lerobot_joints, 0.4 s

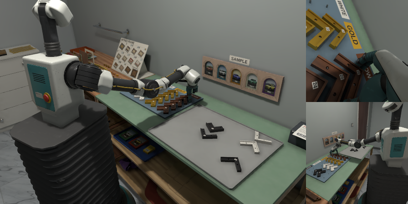R joints 62 18 38 35 -67 -44, 692 -355 27, 2 0 -100, 90 44 2, 69, tips 16 4 125, 24 88 125, 7 88 125, -10 42 56, -22 42 51. Torso joints 268. Base. Camera -583 -912 754, 73 49 -47, 53 -85 -6
{"j1.pos": 62.2, "j2.pos": 17.5, "j3.pos": 38.4, "j4.pos": 34.9, "j5.pos": -66.7, "j6.pos": -44.3, "grip.pos": 72, "thumb_x.pos": 15.9, "thumb_y.pos": 4.4, "thumb_z.pos": 124.5, "index_x.pos": 23.9, "index_y.pos": 88.2, "index_z.pos": 125.4, "middle_x.pos": 6.5, "middle_y.pos": 88.1, "middle_z.pos": 125.1, "ring_x.pos": -9.9, "ring_y.pos": 42.1, "ring_z.pos": 56.2, "little_x.pos": -22.0, "little_y.pos": 42.1, "little_z.pos": 51.0, "t1.pos": 267.7, "forward.pos": 0.0, "left.pos": 0.0, "turn_left.pos": 0.0}

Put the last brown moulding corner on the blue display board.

{"j1.pos": 61.1, "j2.pos": 17.7, "j3.pos": 40.4, "j4.pos": 35.1, "j5.pos": -67.5, "j6.pos": -43.5, "grip.pos": 74, "thumb_x.pos": 15.8, "thumb_y.pos": 2.2, "thumb_z.pos": 124.5, "index_x.pos": 23.8, "index_y.pos": 90.5, "index_z.pos": 125.4, "middle_x.pos": 6.5, "middle_y.pos": 90.3, "middle_z.pos": 125.1, "ring_x.pos": -10.0, "ring_y.pos": 42.3, "ring_z.pos": 56.1, "little_x.pos": -21.6, "little_y.pos": 42.2, "little_z.pos": 50.9, "t1.pos": 267.3, "forward.pos": 0.1, "left.pos": 0.0, "turn_left.pos": 0.0}
